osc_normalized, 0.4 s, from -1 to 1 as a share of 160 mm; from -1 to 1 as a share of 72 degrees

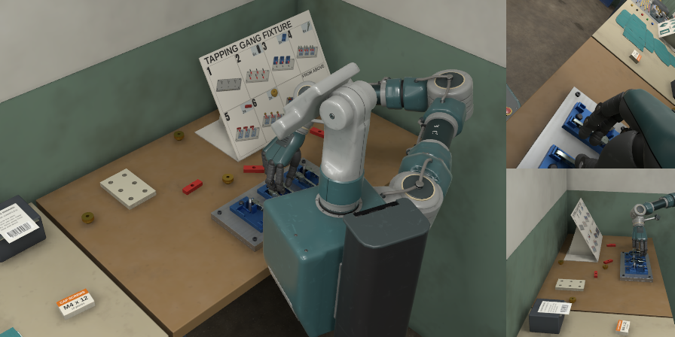R 433 -80 94, -7 4 -100, -41 91 6, 16, tips 15 31 124, 24 62 125, 6 63 125, -10 40 63, -22 39 57. Base. Camera -713 475 1159, 72 -30 -62, -38 -92 0

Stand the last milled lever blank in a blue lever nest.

[0.174, -0.569, -0.073, 0.001, -0.017, -0.010, 0.66, 0.000, 0.000, 0.000, 0.000, 0.000, 0.000, 0.000, 0.000, 0.000, 0.000, -0.003, 0.007, 0.003, -0.006, 0.010, 0.000, 0.000, 0.000]
